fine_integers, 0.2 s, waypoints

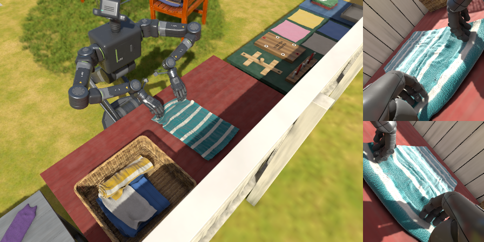R 506 -103 800, 18 0 -98, 93 34 17, 44, tips 15 18 124, 21 76 126, 4 76 125, -12 77 122, -27 79 109. L 502 83 800, 17 0 -98, -92 34 -16, 44, tips 15 -17 124, 21 -76 125, 4 -76 125, -12 -76 122, -28 -79 109. Base. Camera 1262 -702 1951, -41 45 -79, 72 69 2
50570,-10262,80002,17186,24500,1513,4354,1463,1762,12440,2128,7586,12581,364,7647,12544,-1249,7688,12190,-2740,7877,10897,50214,8292,79964,-17143,24517,-1448,4387,1475,-1702,12399,2062,-7583,12514,410,-7595,12528,-1238,-7646,12162,-2764,-7857,10914,0,0,0

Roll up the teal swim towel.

50490,-10268,79651,17193,24499,1507,4353,1497,1688,12453,2132,7572,12582,368,7654,12540,-1246,7708,12193,-2731,7884,10894,50124,8341,79576,-17150,24517,-1440,4381,1527,-1727,12407,2075,-7642,12543,415,-7627,12543,-1232,-7619,12158,-2736,-7821,10940,-3,1,0
